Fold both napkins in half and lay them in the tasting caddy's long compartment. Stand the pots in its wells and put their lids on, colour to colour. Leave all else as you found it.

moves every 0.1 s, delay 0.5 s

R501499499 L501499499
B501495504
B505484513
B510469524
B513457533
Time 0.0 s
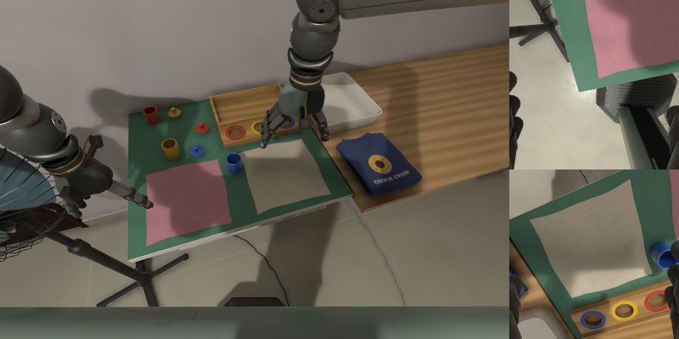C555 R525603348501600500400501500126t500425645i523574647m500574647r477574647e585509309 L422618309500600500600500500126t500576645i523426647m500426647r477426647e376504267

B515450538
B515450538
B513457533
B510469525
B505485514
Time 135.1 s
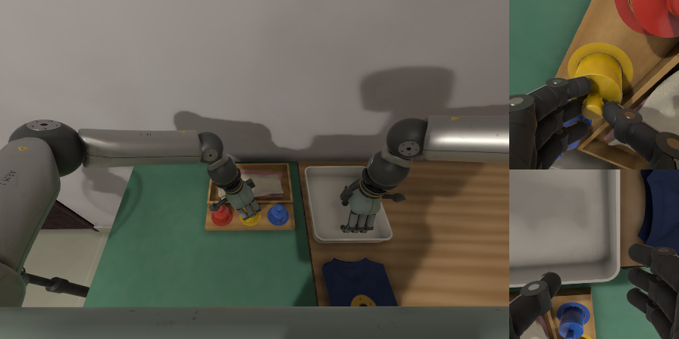C555 R571658321499600500502500400059t500461645i523538647m500538646r477537646e627548292 L497678336528596501458512590017t500517645i523488645m500482647r477488646e413576313

L468487477t500512500i500487501m500490499r500486501
L462491472t500510500i500489500m500492499r500488500e463491482
L459491471t500507500i500493500m500495500e462488479
L460491471e462491475
L461492471
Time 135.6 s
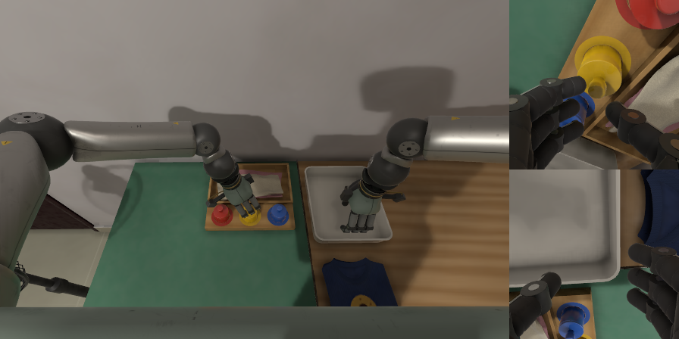C555 R570658321499600500502500400059t500461645i523538647m500538646r477537646e627548292 L494667334528596501458511590028t500523645i523480646m500477647r477481646e406571312

L463492474
L467493477
L476495482
L485497488
L493498494
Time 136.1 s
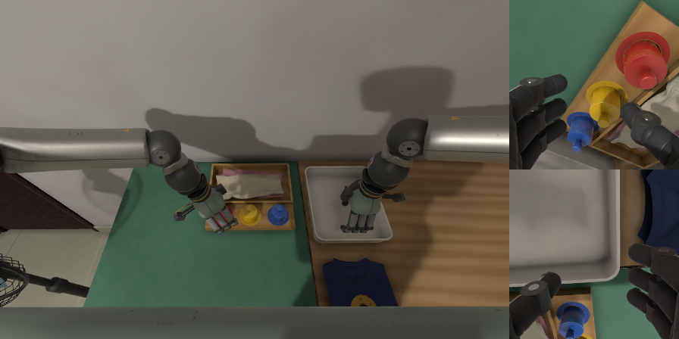C555 R571658321499600500502500400059t500461645i523538647m500538646r477537646e628548292 L476662321528596501458511590048t500533645i523468646m500468646r477467646e389566302

L498499498
hold
hold
hold
hold
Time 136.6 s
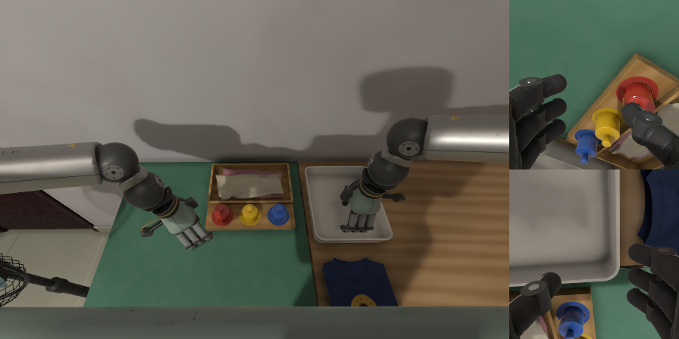C555 R571657321499600500502500400059t500461645i523538647m500538646r477537646e628548292 L460659310528596501458511590049t500534645i523468646m500468647r477467646e374564288

hold
hold
hold
hold
hold
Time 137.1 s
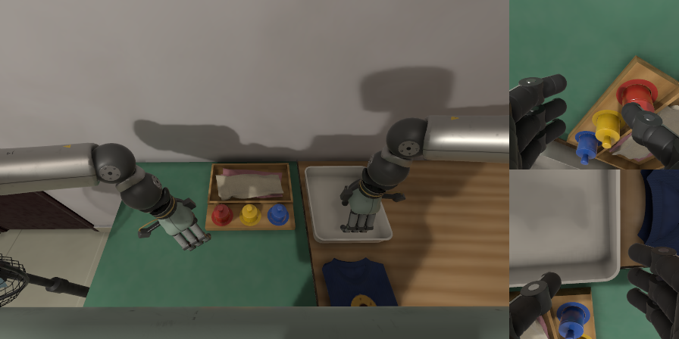C555 R571658321499600500502500400059t500461645i523538647m500538646r477537646e627548292 L460659310528596501458511590049t500534645i523468646m500468647r477467646e374564288

hold
hold
hold
hold
hold
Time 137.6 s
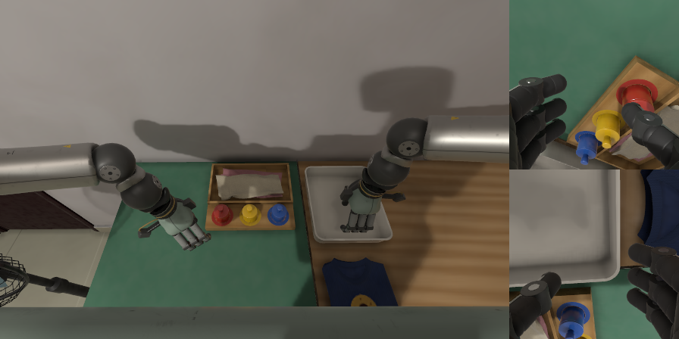C555 R571658321499600500502500400059t500461645i523538647m500538646r477537646e627548292 L460659310528596501458511590049t500534645i523468646m500468647r477467646e374564288

done
